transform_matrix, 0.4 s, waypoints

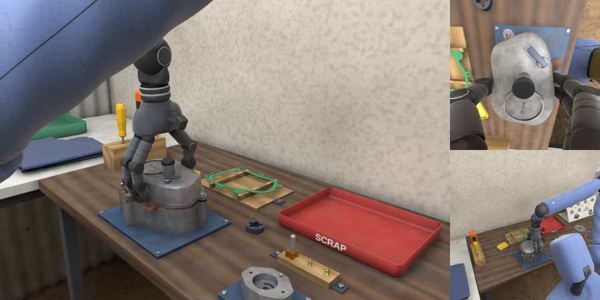R 552 -186 924, 8 1 -100, -98 17 -7, 108, tips 0 -68 178, 15 59 179, -15 67 178. Camera 17 -756 1238, 76 57 -31, 60 -80 0
matrix: -0.171 -0.982 0.076 0.552 -0.985 0.172 0.014 -0.186 -0.027 -0.073 -0.997 0.924; gripper: 0.108; thumb: 0.000 -0.068 0.178; index: 0.015 0.059 0.179; middle: -0.015 0.067 0.178

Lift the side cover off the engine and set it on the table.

matrix: -0.172 -0.985 0.019 0.554 -0.985 0.172 0.003 -0.185 -0.007 -0.018 -1.000 0.945; gripper: 0.093; thumb: 0.000 -0.044 0.177; index: 0.015 0.044 0.178; middle: -0.015 0.043 0.177
